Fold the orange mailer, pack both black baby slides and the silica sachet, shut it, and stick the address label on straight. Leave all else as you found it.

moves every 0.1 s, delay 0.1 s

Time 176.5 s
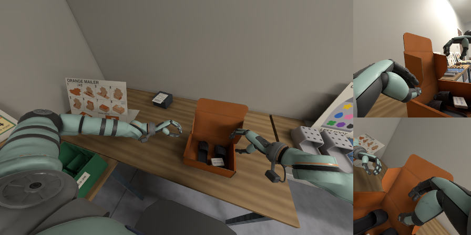C545 R555597312459585533481456588040t513513604i518565605m504565605e629568226 L500613335578556473441555441008t513471604i517451605m504450605e395564309

R517478505501514513500 L504506496514510501500
R516478505501514513500 L504505496514510501500
R515478505501514513500 L504505495514510500500
R515478505500514513500e498507495 L504506496514510500500
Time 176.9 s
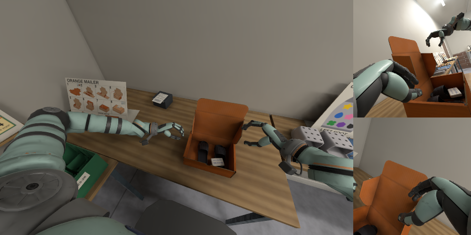C545 R562587314450575544509454588040t513513604i518565605m504565605e629571218 L501616333574562474433565464010t513472604i518450605m503449605e399564312

R516477508500513513500e499504498 L504506496514510501500
R518476518501509513500e499501506 L504507496514510501500
R519477529502503512500 L505507497514511501500
R518480537502496508500 L505509497513511501500
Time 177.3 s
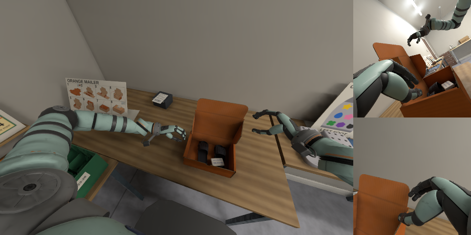C545 R569577321444564552531458585040t513513604i518565605m504565605e629572218 L503620332570568477429569490010t513472604i518450605m503449605e403565315

R515483539503492505500 L506511497513511501500
R509488525 L507512498513512501500
R504495507 L507512498512511501500
R501498498501500500500 L504509497507507500500
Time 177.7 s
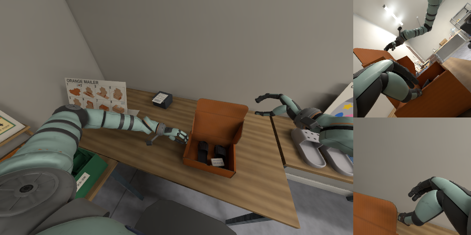C546 R574571334435559549528458586040t513513604i518565605m504565605e630564227 L506626331565573479429568517010t513472604i518450605m503449605e409567318

L501507497502502500500
L499507498
L499507499
R499499500 L499508500
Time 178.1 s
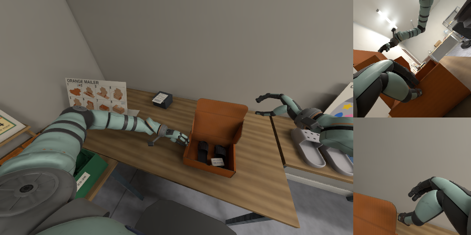C545 R575571334435558550528458586040t513513604i518565605m504565605e630564227 L507630331564574479430567522011t513472604i518449605m503448606e413569320

L500509500e506504502
L501509499m500505499
hold
Li500504499m500508499
